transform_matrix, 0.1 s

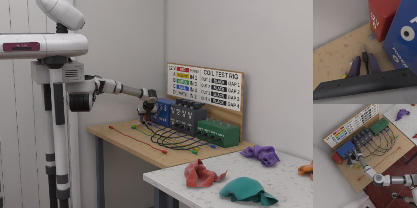R 747 518 31, 3 64 -77, 100 -6 -1, 26. Base. Camera -157 -1826 617, 38 90 -19, 92 -39 0
matrix: 0.054 0.998 0.032 0.747 0.765 -0.062 0.642 0.518 0.642 -0.010 -0.766 0.031; gripper: 0.026
base: 0.000 0.000 0.000

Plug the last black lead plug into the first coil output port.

matrix: 0.055 0.998 0.034 0.747 0.764 -0.064 0.642 0.521 0.643 -0.009 -0.766 0.018
